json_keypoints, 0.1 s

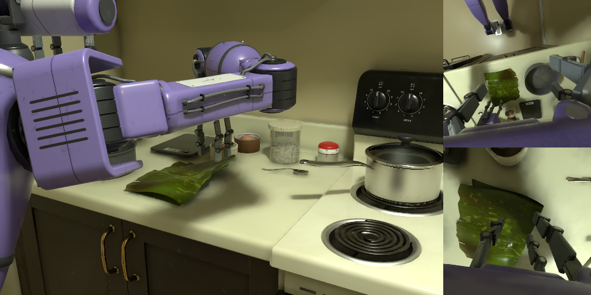R 634 -66 81, 0 0 -100, 1 -100 0, 57. L 352 145 342, 0 0 -100, 0 100 0, 128. Camera -377 -715 452, 82 50 -29, 52 -86 -2
{"right": {"points": [633.5, -65.1, 200.5, 633.3, -27.1, 80.4, 634.1, -104.1, 80.7]}, "left": {"points": [352.1, 144.6, 462.2, 352.1, 218.5, 342.1, 352.1, 70.5, 342.2]}}

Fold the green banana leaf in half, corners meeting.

{"right": {"points": [631.2, -68.7, 179.5, 631.0, -28.8, 59.5, 631.8, -108.8, 59.6]}, "left": {"points": [352.1, 144.2, 462.3, 352.1, 218.1, 342.2, 352.2, 70.1, 342.3]}}
